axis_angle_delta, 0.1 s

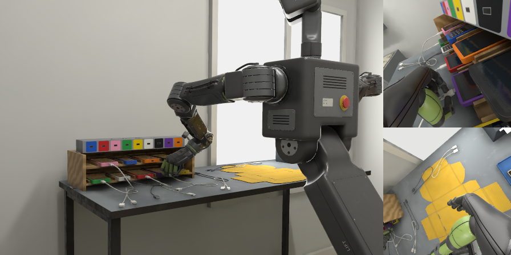R 470 -419 270, -4 91 -42, 55 -33 -77, 96, tips 15 -12 123, 21 106 124, 4 106 125, -13 107 122, -28 104 102. L 557 198 25, 27 14 -95, 4 -99 -14, 0, tips 18 -35 106, 19 -56 108, 7 -45 63, -10 -43 56, -22 -42 51. Base. Camera -732 999 303, 81 -58 -5, -58 -82 1

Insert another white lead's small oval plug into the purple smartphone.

right position: 0.0 0.0 0.0
left position: 0.3 0.0 0.2; rotation: 0.14 -0.98 0.17 0.2; gripper: 0.0; thumb: 0.2 -1.5 -0.7; index: 0.3 1.7 -1.2; middle: 0.0 0.0 0.0; ring: 0.0 0.0 0.0; little: 0.0 0.0 0.0
base: 0.0 0.0 0.0
